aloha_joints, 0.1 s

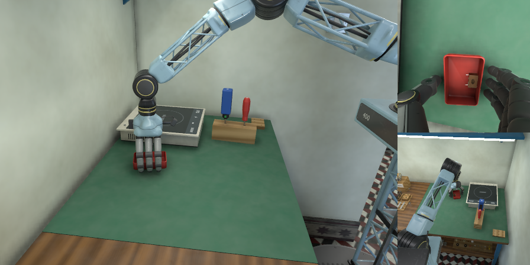R joints 23 64 24 73 -30 49 -91, 865 -135 30, -1 -1 -100, -18 98 -1, 102, tips 0 -64 176, 30 61 178, 0 61 178, -30 61 178. Torso joints 562. Base. Camera 685 741 557, 0 -90 -43, -100 -2 4
[0.404, 1.124, 0.426, 1.274, -0.525, 0.859, -1.596, 0.67, 0.000, -0.064, 0.176, 0.030, 0.061, 0.178, 0.000, 0.061, 0.178, -0.030, 0.061, 0.178, 0.562, 0.000, 0.000, 0.000]

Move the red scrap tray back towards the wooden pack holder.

[0.405, 1.119, 0.427, 1.275, -0.524, 0.863, -1.597, 0.67, 0.000, -0.064, 0.176, 0.030, 0.062, 0.178, 0.000, 0.061, 0.178, -0.030, 0.061, 0.178, 0.562, 0.000, 0.000, 0.000]
